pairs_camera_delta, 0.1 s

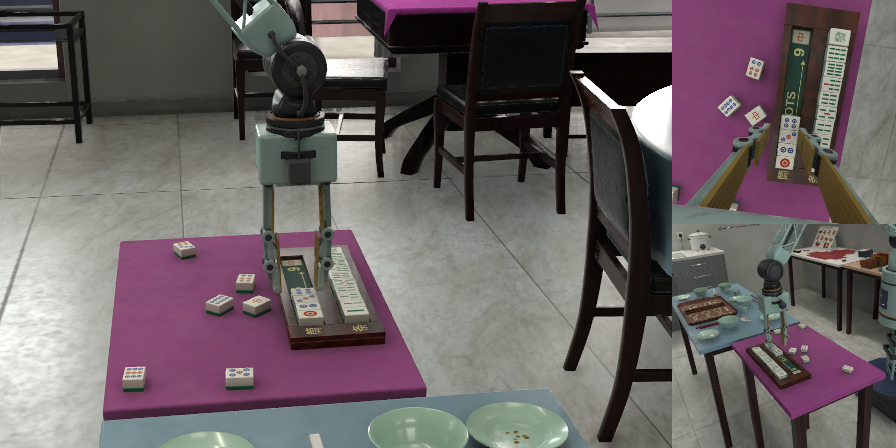R -61 80 1741, 0 94 34, 99 -5 13, 55. Base. Camera 736, 0 -94 -34

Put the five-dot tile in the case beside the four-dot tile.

position x=-14 y=+13 z=-40 rotation rx=+0.0 ry=+0.5 rz=+0.2 | base forward=+0 left=+0 turn_left=+0.0
